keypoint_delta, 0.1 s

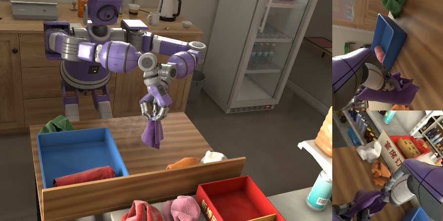R 83 729 1147, -11 99 5, 79 12 -60, 0, tips 14 37 125, 22 50 126, 4 50 127, -12 47 122. L 64 792 1210, 30 76 -57, 90 -4 43, 0, tips 15 -37 126, 22 -52 126, 3 -51 127, -13 -48 122. Base. Camera 927, 8 52 85, 99 -16 0

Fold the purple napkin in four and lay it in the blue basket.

R499501504497500494508500494t502519493i498489495m501493496r500500500 L502496501494505503494504503t502474491i498513495m501508496r500500500 B500500500
